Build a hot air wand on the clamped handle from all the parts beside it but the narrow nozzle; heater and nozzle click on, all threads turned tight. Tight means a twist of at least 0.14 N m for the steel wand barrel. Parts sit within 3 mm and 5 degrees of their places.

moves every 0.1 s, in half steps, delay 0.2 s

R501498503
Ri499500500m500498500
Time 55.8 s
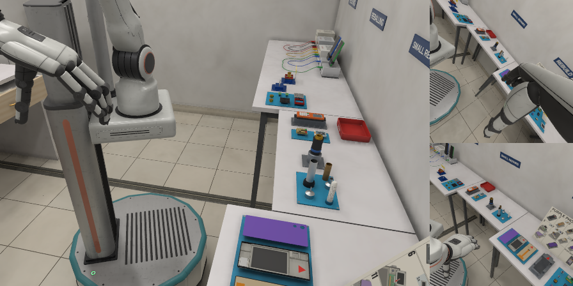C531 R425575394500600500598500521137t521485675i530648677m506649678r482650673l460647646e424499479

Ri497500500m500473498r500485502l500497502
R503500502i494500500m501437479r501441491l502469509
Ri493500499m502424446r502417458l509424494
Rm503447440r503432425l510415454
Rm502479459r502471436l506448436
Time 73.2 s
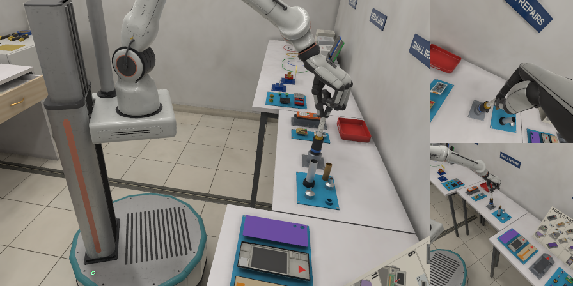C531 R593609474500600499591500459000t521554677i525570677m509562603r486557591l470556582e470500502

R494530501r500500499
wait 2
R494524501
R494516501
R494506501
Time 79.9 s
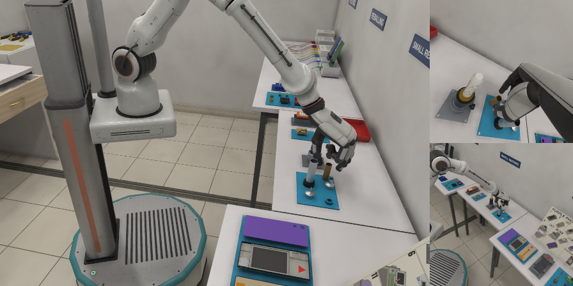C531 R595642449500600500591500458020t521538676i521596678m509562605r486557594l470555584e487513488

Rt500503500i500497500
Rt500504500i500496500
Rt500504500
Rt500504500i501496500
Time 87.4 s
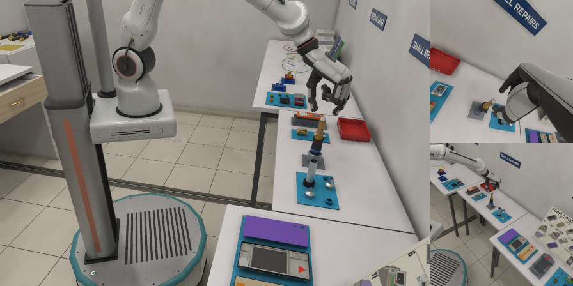C531 R592605474501600500591499458025t521534676i521599678m509561605r486557594l470556584e466499503

Rt500463501i506536501m497538560
Rt501460497i507533498m498567560l500500501
Rt501471496i508523496m502576536
Ri507513497m502546510
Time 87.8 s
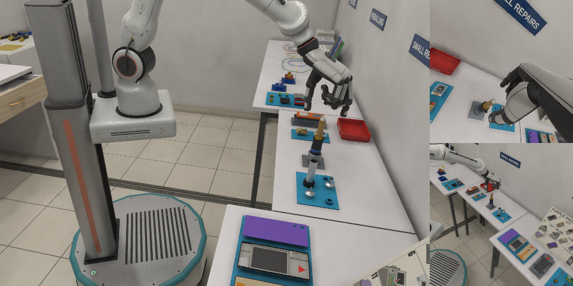C531 R592605474501600500591499458097t521499678i527636680m506598667r486557594l470556584e466499503

Rm502523501
hold
hold
R498496496500494500500t500503501i500493501m500497500
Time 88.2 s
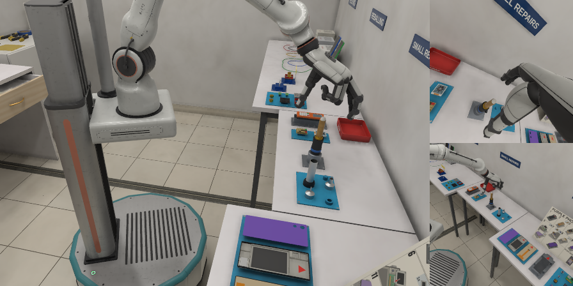C531 R592605474501600500591499458137t521484675i534648677m509648678r486557594l470556585e466499503

R495494490500486500500t500508501i500488501m500490499
R492496483500478500500t500511501i500485501m500489500
R490502475500474500500t500512500i500488500m500488500
R489510469500472500500t500512500i500488500m500487500
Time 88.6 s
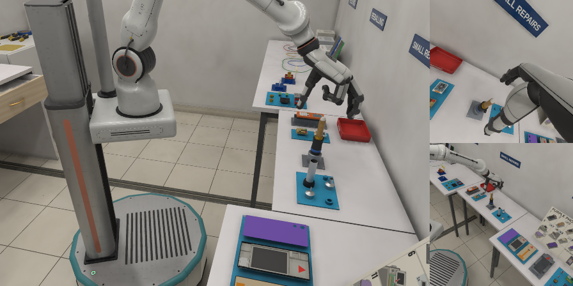C531 R591604472501600500595499468124t522492677i534636678m509640678r486557594l470556585e466499502

R488516464500472500500t500513500i500488500m500488500
R485518460500470500500t500513500i500488500m500488500
R483520456502468501500t500512500i500488500m500488500
R482526453502468501500t500511500i500488500m500488500
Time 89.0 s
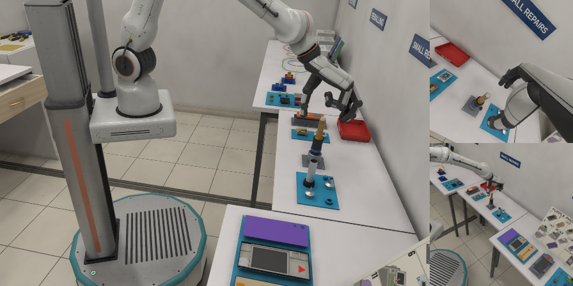C531 R589607465501600500599499490092t522509677i534620678m509624678r486557594l470556585e468500497

R481528452500468500500t500511500i500488500m500488500
R478530453500466500500t500510500i500488500m500488500
R478530453500464500500t500510500i500495500m500488500
R480532454500464500500t500509500i500496500m500495500
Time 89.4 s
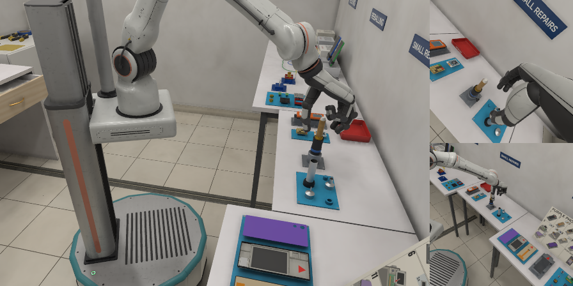C531 R585614454500600500599500515062t522523677i534604678m509608678r486557594l470556585e472504489

R478534456500464500500t500498500i500499500m501500500
R478534460500464500500t500501500i499496500m500498500r500500499l501500499
R481530467499464502500i500499500m500498500r500501500l501500500
R484524476499466502500t500505500
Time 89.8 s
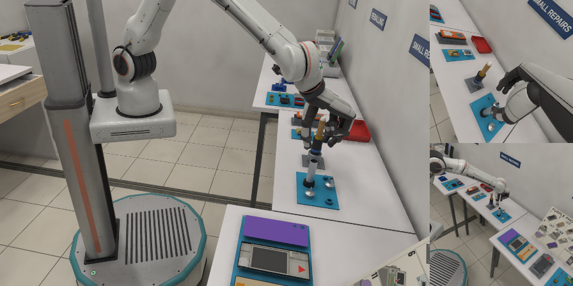C531 R581621445501600500591499543054t521527677i534600678m509603678r486557594l470556585e478510479

R490520486499472502500t500502500i500500499m500499500
R495514492500480500500t500506499i500497499m500497499r500500498l500500498
R497506498502488501500t500501500i500501500m501500500r500499500l500499500
Rt500505499i500499500m500498499r500500499l500500499
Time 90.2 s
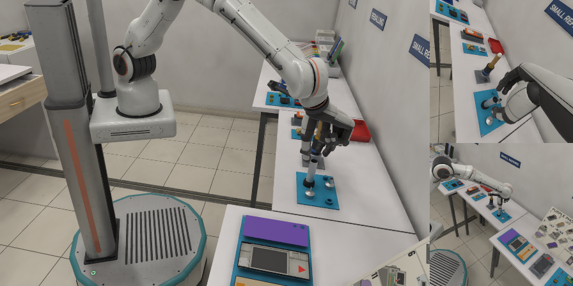C531 R580626441501600500579499561046t522531676i534598677m509600678r486557593l470556584e482516473

Rt500500501i500502501m500501501r500500501l500500501
hold
hold
hold
hold
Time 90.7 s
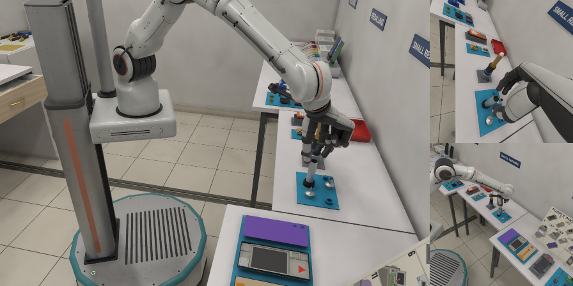C531 R579626441500600501578500563046t522533677i534600678m509600678r486557594l470556585e483517472

hold
R501512506t500504500i500497500m500497500
R503526507498500499500t500507500i500494500m500494500
R503534507i500494500
R501532503t500506500i500494500m500494500
R499526502t500505500i500494500m500494500
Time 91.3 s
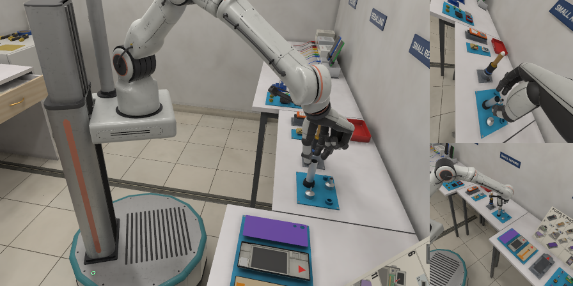C531 R580630441500600500578500563037t522538677i534596678m509596678r486557594l470556585e484519472

R497516501t500505500i500494500m500494500
R497508501t499505500i500494500m500494500
R497504501t499506500i500494500m500494500
Rt500506500i500494500m500494500
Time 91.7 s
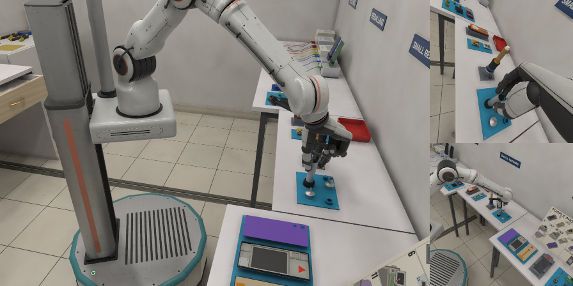C531 R580636442500600500578500563023t522544677i534588678m509588678r486557594l470556585e486520471

Rt500501499m500494499
Rt501507498i499496499m500497499
Rt502516495i498493497m500495497r500501497l500500497
Rt502524492i498490496m499492495r500500496l501500496
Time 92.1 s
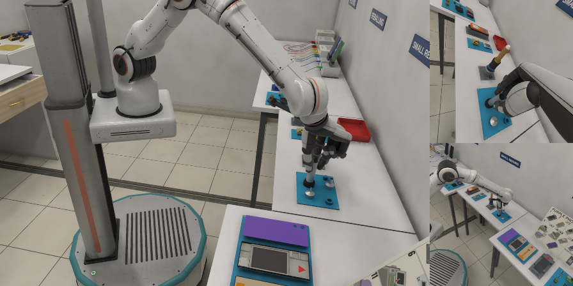C531 R580636441500600500578500563016t521546677i534583679m509583679r486557594l470556585e486520471

Rt502525492i498489496m499490495r500500496l501501496
Ri498488496r499500496l501501496
R499488502r499500496
R499476502500498500500t503522493r500501496l500501497
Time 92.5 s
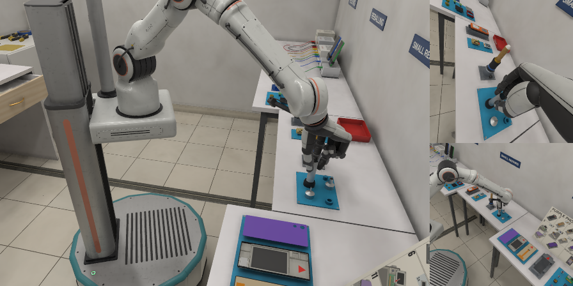C531 R580636441500600500578500563012t520550676i534583678m509583678r486557589l470556580e486520471

R498460503500486500500r500501496l500501497
R498446503500472500500
R502430508500466500500r500501496l500501497
R505418515499466502500
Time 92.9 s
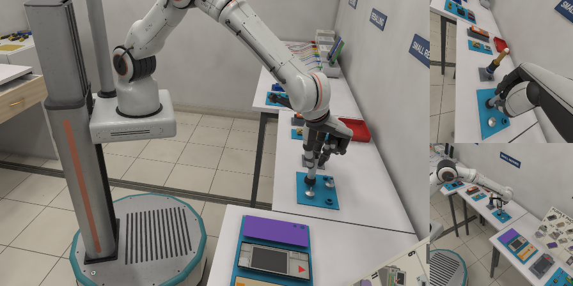C531 R580630442501600500573500568012t521550676i534583678m509583678r486558584l470558576e485520471

R508410524501466503500r500501497l500501497
R513410532501466503500r499502498l500501498
R518416540501466503500
R519420548502464501500
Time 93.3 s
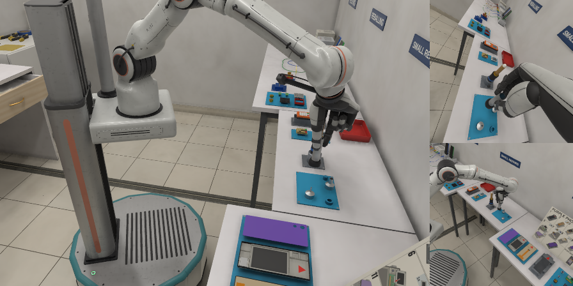C531 R582612445501600500553500585012t520550676i534583678m509583678r486559580l469559573e487521473

R521426556502464501500
R522430562501466503500
R524440567501466503500
R523448569501466503500
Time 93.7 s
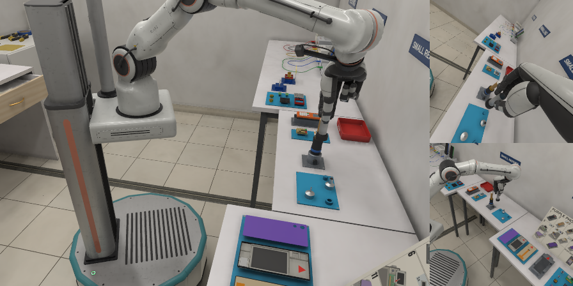C531 R587596456501600500529500596012t520550676i534583678m509583678r486560580l469560572e494525475

R519466564501466503500
R515482555502466501500
R507498538502474501500
R502510520502482501500
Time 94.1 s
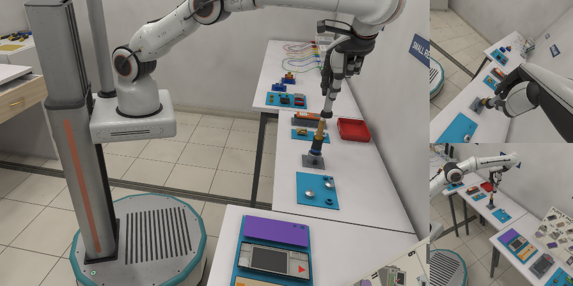C531 R592586469501600499503501600012t520550676i534583678m509583678r486560580l469560572e503534479

R498512511502490501500
R498510503
R496504502
R497504501
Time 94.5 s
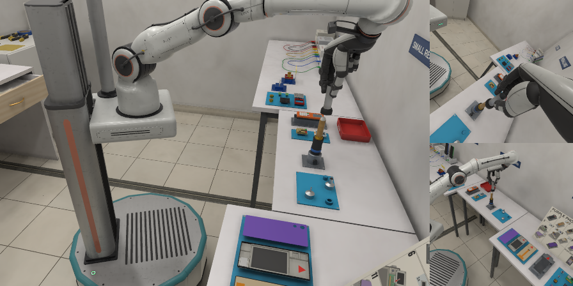C531 R593588473500600500491500600012t520550676i534583678m509583678r486560580l469560572e506539479

hold
Rt504522493i497487496r500501499
hold
hold
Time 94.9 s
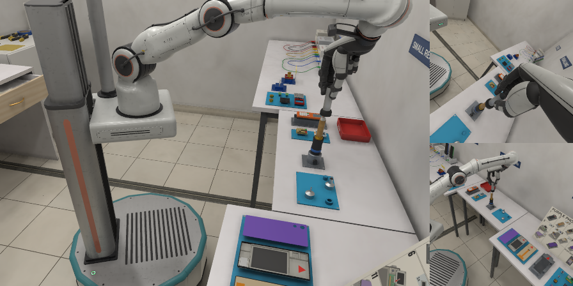C531 R593589473500600500491500600012t521550676i534583678m509583678r486560580l469560572e506539479

hold
R498498503502498501500
R497502505
R497506505503500502500
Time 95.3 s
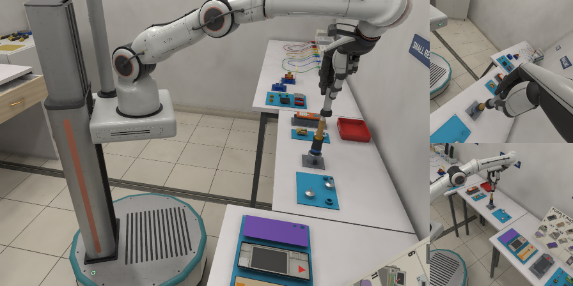C531 R593589473500600501491499600012t521550677i534583679m509583678r486561579l469560572e507540479

R497508505
R498514503502500501500
R498518503502500501500
R497522501
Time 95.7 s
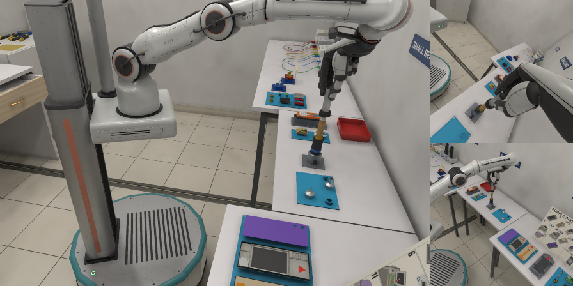C531 R593591474499600503491497600012t521550677i534583679m509583678r486561579l469560572e507541479

R497522501
R497522501
R497522501
R497524501
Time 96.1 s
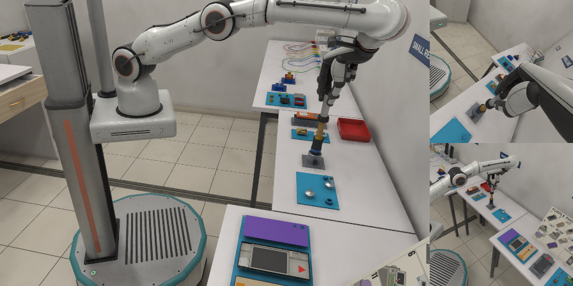C531 R593597474498600503491496600012t521550677i534583679m509583678r486561579l469560572e507540479

R497526501
R499528502
R497530501
R497528501
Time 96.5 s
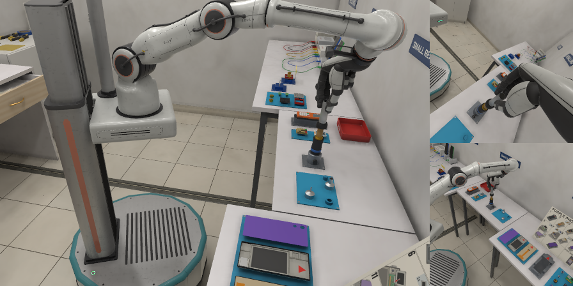C531 R593603474498600503491496600012t521550677i534583679m509583678r486561579l469560572e507540479

R497522501i497486495
R497516501
R497512501
R499508502
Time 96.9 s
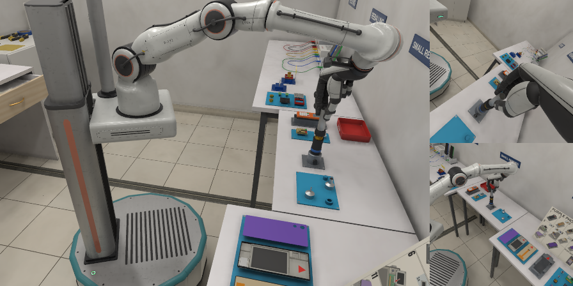C531 R593609474498600503491497600012t521550677i534583679m509583678r486561579l469560572e507540479

R499504502
hold
R497502501
hold
hold
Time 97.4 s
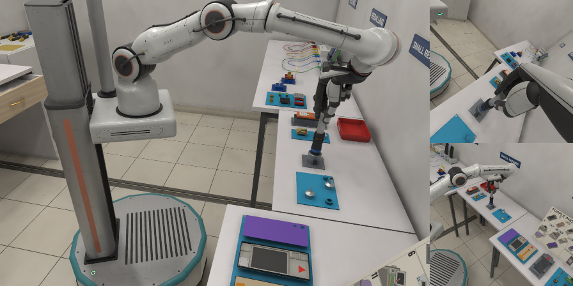C531 R593611474498600503491496600012t521549677i534583679m509583678r486561579l469560572e507540479

hold
R497502501500512500500
R496502502499526502500
R496500502499542502500
R497500501500558500500
R496500500498572499500
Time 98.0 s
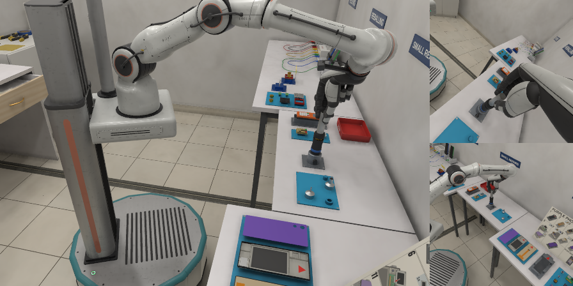C531 R593611474497600503510497599012t520549677i534582678m508583678r486561579l469560572e503533479

R496500500498580499500
R494500501498584499500
R494500501498586499500
R494500501496586500500
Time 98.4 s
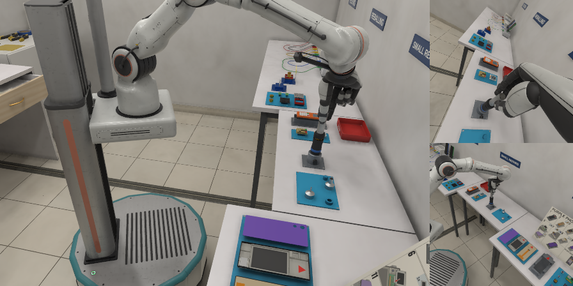C531 R592611474497600504563499578012t520549677i534582678m508583678r486561579l469560572e488516484

R496498502496576500500
R496498502497562498500
R497498501498554499500
R496498500497552501500
